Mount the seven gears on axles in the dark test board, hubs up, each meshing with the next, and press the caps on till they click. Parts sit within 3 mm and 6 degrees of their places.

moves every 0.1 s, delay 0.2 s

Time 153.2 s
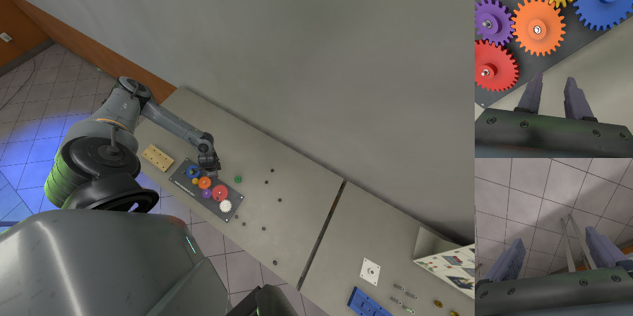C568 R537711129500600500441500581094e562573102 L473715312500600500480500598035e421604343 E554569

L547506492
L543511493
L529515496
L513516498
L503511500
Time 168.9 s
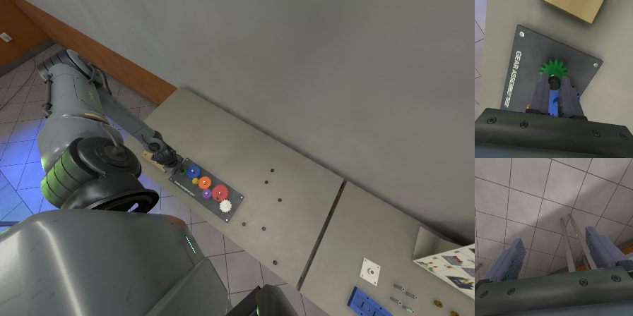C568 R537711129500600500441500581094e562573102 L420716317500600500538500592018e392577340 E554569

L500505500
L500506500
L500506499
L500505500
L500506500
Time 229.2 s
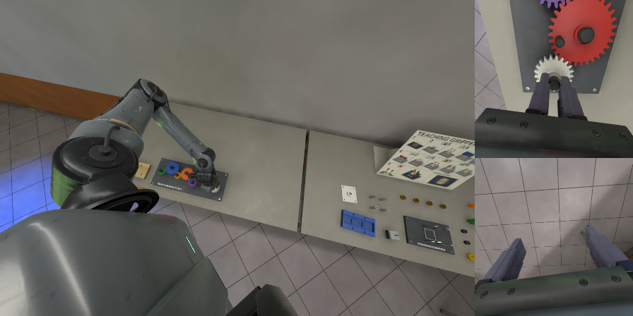C569 R533711127500600500441500581094e558573100 L463718293500600500538500592018e421604343 E554569

L500505500
L500505500
L500506500
L500507500
L500500499
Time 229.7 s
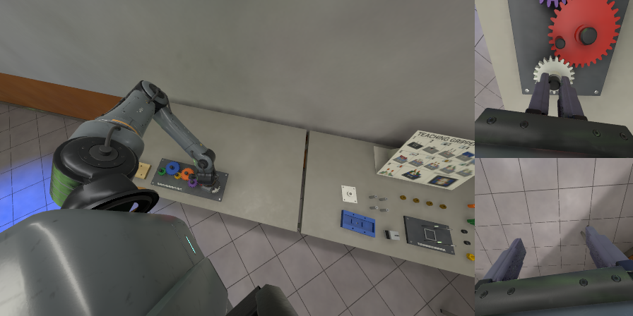C569 R533712127500600500441500581094e558574100 L463719293500600500538500592018e421605342 E554569

hold
hold
L500500500
hold
hold
L500500500500500500513
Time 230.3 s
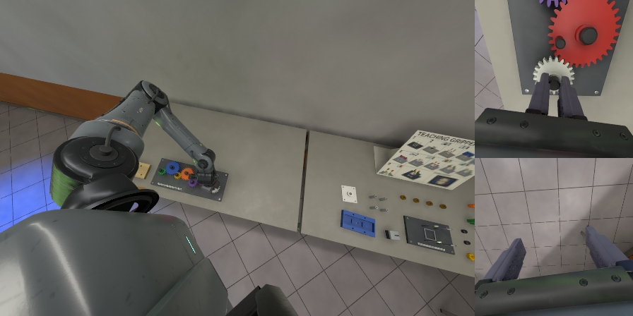C569 R533711127500600500441500581094e558573100 L463719293500600500538500592018e421605342 E554569

hold
hold
hold
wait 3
L500495500
L500487501500500500519
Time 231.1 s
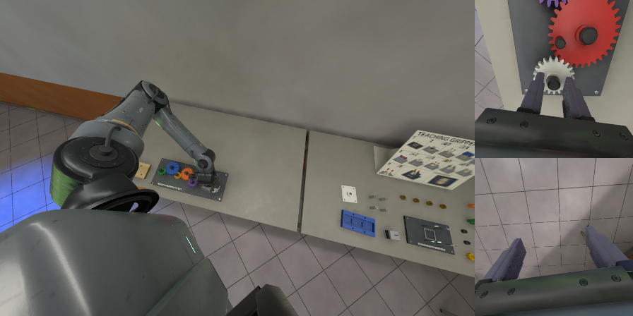C569 R533711127500600500441500581094e558573100 L463719293500600500538500592031e421605342 E554569

L503478508
L506472518
L510472528
L512475534
L514478537
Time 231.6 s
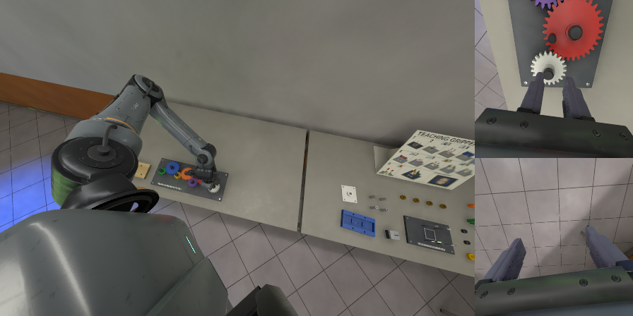C569 R533711127500600500441500581094e558573100 L465708298500600500538500592032e418597345 E554569

L515479538
L514481538
L513482536
L511485528
L508490520
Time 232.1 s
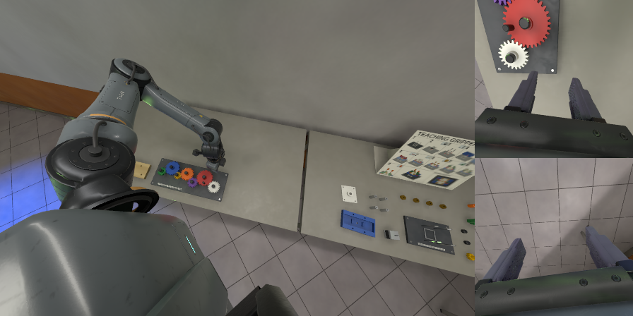C569 R533711127500600500441500581094e558573100 L473695321500600500538500592050e415588348 E554569

L504495511
hold
hold
hold
hold
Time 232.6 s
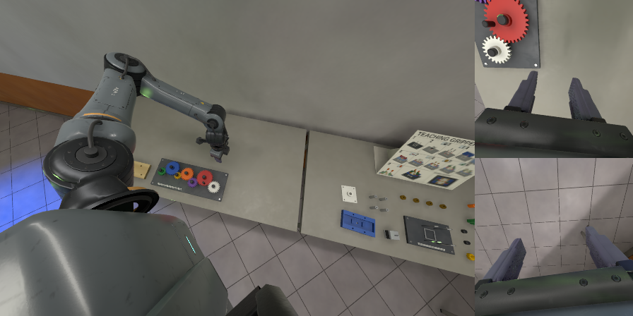C569 R533711127500600500441500581094e558573100 L475692327500600500538500592050e414586348 E554569

L500500500
hold
hold
hold
hold
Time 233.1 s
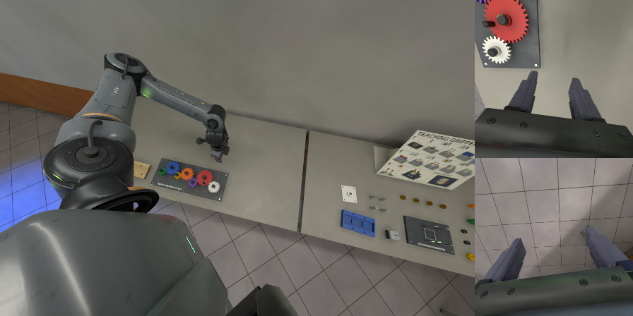C569 R533711127500600500441500581094e558573100 L475692327500600500538500592050e414586348 E554569

hold
hold
hold
hold
hold
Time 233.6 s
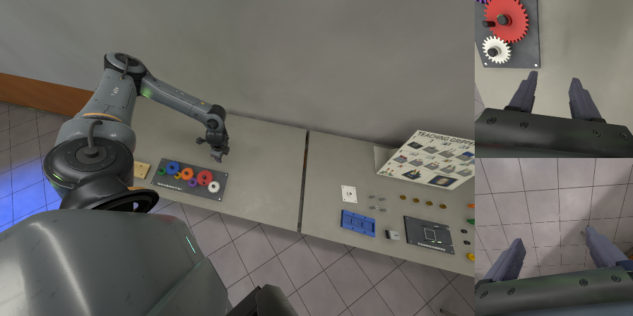C569 R533711127500600500441500581094e558573100 L475692327500600500538500592050e414586348 E554569

done
